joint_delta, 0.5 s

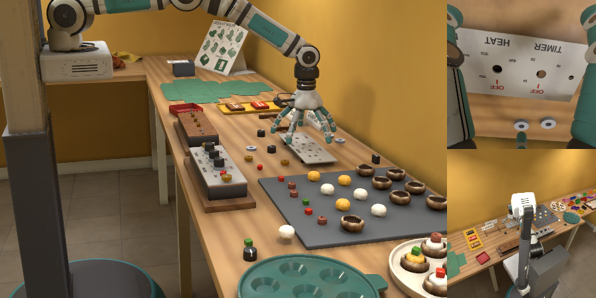R joints 16 74 48 0 56 -55, 749 -202 40, 1 -1 -100, 78 62 1, 158, tips 0 -103 139, 98 -32 139, 61 83 138, -60 83 139, -98 -32 139. Torso joints 772. Base. Camera 86 -1639 528, 25 91 -32, 96 -27 -1

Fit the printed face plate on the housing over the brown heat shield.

R499520489500490503500t500500499i501500500m500501500r500501500l499499501 B500500500
